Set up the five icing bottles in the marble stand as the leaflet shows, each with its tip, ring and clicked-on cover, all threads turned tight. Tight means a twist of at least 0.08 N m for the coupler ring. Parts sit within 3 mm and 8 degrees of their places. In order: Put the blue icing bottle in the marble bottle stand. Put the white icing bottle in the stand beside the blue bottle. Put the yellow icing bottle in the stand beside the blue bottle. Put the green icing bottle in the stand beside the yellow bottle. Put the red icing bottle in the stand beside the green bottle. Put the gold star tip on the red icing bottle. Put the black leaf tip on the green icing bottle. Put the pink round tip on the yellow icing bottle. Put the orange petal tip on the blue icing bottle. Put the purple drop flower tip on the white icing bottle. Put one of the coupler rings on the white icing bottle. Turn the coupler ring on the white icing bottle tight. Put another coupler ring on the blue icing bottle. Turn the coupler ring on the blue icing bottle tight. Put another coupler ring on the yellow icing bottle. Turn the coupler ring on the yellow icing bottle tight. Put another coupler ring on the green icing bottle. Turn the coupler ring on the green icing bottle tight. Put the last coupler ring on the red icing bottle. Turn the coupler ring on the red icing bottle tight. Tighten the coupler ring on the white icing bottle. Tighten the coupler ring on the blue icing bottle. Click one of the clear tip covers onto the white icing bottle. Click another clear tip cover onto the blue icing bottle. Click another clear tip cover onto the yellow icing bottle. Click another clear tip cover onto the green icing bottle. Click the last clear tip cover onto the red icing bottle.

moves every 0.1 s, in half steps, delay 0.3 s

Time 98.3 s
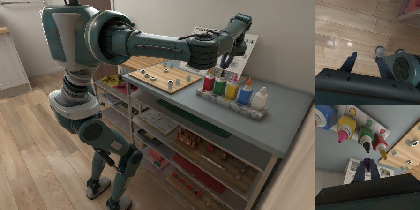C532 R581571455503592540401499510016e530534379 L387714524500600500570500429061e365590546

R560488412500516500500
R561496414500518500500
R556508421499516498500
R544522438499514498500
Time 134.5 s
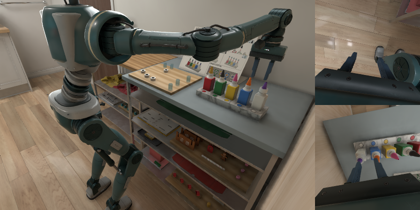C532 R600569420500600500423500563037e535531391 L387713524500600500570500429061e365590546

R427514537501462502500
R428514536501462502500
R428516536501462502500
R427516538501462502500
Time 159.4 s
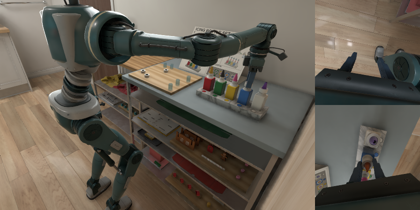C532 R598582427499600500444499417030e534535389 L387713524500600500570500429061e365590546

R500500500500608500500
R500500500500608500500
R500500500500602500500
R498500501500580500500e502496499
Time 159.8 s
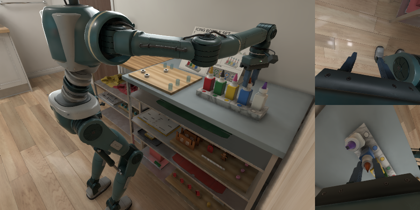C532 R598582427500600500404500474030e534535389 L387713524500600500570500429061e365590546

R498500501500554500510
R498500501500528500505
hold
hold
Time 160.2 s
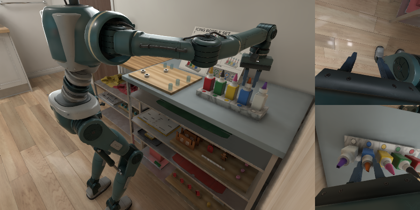C532 R598582427500600500413500549030e534535389 L387714524500600500570500429061e365590546

hold
hold
R500500500500456500500
R500500500501410502500
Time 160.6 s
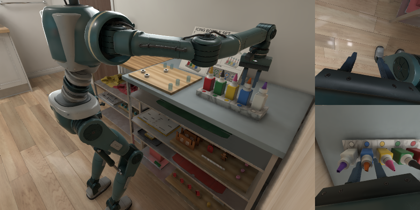C532 R598582427500600500417500556035e534535389 L387713524500600500570500429061e365590546

R502500499501394502500
R500500500500394500500
R500500500500394500500
R500500500500394500500
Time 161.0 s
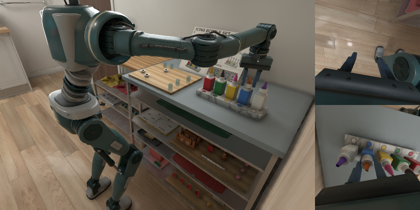C532 R598582427499600500403499526035e534535389 L387713524500600500570500429061e365590546

R500502500501394502500
R500500500501394502500
R500500500500394500500
R500500500502392499500e499492494
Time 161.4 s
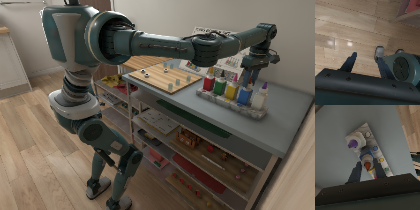C532 R598582427500600500415500447035e534536389 L387713524500600500570500429061e365590546

R500500500503394501500
R500500500501394502500
R500500500500394500500
R500500500500394500500
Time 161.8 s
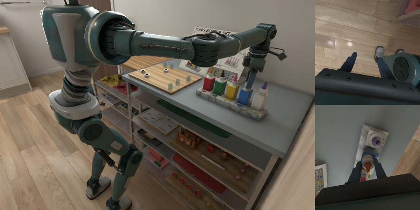C532 R598582427500600500480500402035e534535389 L387713524500600500570500429061e365590546

R500500500500394500500
R500500500501394502500
R500500500501396502500
R500500500503394501500
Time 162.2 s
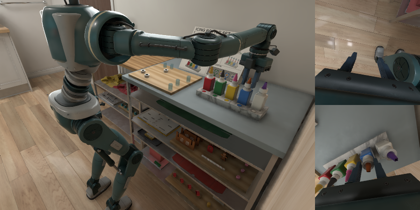C532 R598582427500600500566500425035e534535389 L387713524500600500570500429061e365590546

R500500500503392501500
R500500500500394500500
R500500500500394500500
R500500500501394502500
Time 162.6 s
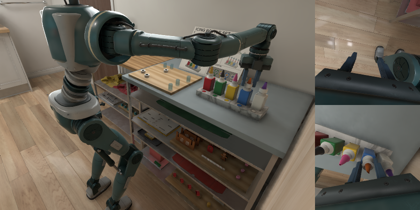C532 R598582427499600500599501485035e534535389 L387714524500600500570500429061e365590546

R500500500501394502500
R501500502500394500500
R500500500500392500500e501494497
R500500500501398502500
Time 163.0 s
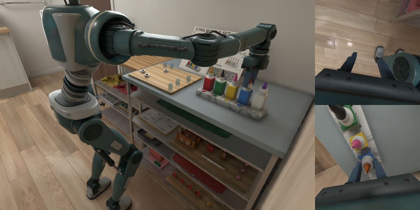C532 R598582427499600500578500562035e534535389 L387714524500600500570500429061e365590546

R500500500501420502500
R500500500500446500500
R500500500500472500500
hold
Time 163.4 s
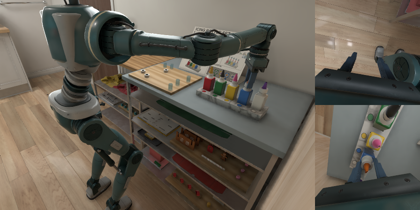C532 R598582427499600500510500599035e534534389 L387714524500600500570500429061e365590546

R500500500
R500500500500502500496
hold
hold
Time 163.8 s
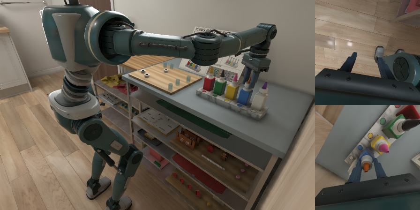C532 R598582427499600500484500599035e534534389 L387713524500600500570500429061e365590546

R500500500500500500496
hold
R500500500
hold
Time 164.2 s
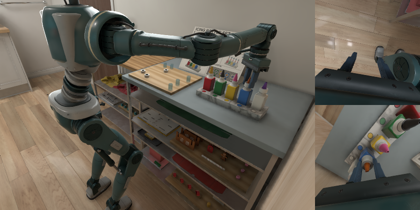C532 R598582427499600500485500599029e534534389 L387713524500600500570500429061e365590546

R500500500500500500496
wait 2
R500500500500544500500
R500500500499590498500
R500500500499604498500
R500500500500606500500
R500500500500606500500
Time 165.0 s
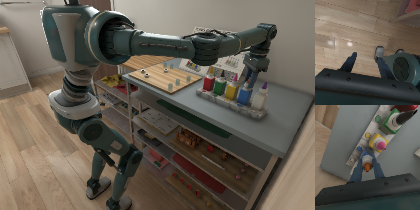C532 R598582427499600500508500600029e534535389 L387713524500600500570500429061e365590546

R500500500499608498500
R500500500499606498500e501494497
R500500500500606500500
R500500500500606500500
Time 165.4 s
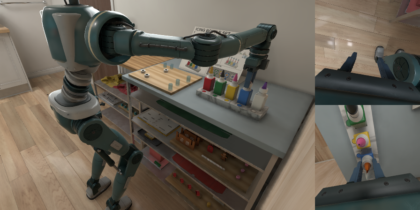C532 R598582427500600500578500563029e534535389 L387713524500600500570500429061e365590546

R498500501498606501500
R498500501498606501500
R500502500500606500500
R500502500500606500500
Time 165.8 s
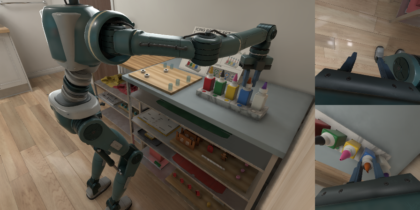C532 R598582427500600501599500486029e534535389 L387714524500600500570500429061e365590546

R500502500500606500500
R498500501498608501500
R498502501498606501500
R498502501500608500500
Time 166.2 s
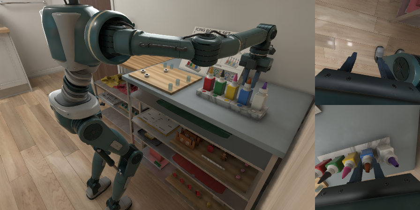C532 R598583427500600501558501418029e534535389 L387713524500600500570500429061e365590546

R500502500500606500500
R500502500500604500500e502496499
R500502500499606498500
R500502500499608498500
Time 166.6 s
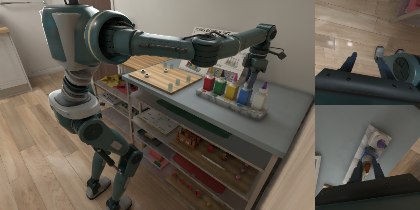C532 R598583427500600500480500402029e534536389 L387714524500600500570500429061e365590546

R500502500500606500500
R500502500500606500500
R500502500498606501500
R500502500498606501500
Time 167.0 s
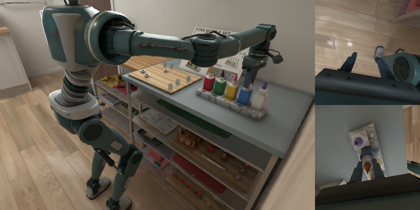C532 R598583427500600501410500456029e534535388 L387713524500600500570500429061e365590546

R498502501500602500500
R498502501500580500500
R500502500501554502510
R500500500501530502508
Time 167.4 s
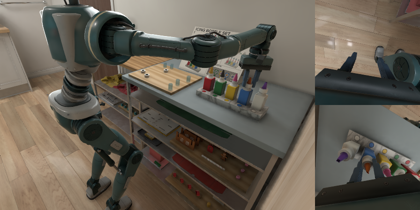C532 R598583427500600500403500524029e534536389 L387714524500600500570500429061e365590546

hold
hold
R500500500
hold
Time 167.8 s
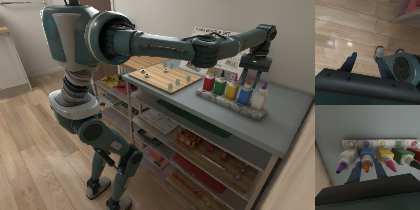C532 R598583427500600500417499556037e534536389 L387714524500600500570500429061e365590546

hold
R500482500
R500462500e501482502
R498446501500496500500
R495438504500492500500
R474448515500482500500
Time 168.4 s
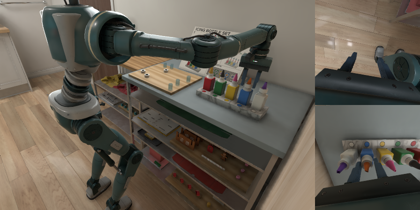C532 R598582427499600501417499556037e534536389 L387713524500600500570500429061e365590546

R450464526500472500500
R434484533500466500500
R426500539500464500503
R424512540501462502500
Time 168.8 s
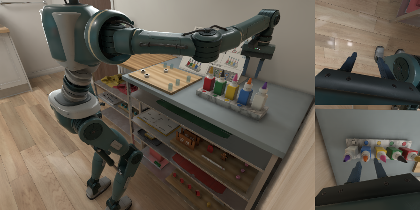C532 R595570429500600501413499550037e534532389 L387714524500600500570500429061e365590546

R421516539501462502500
R421518539501462502500
R424516540501462502500
R424518540501462502500
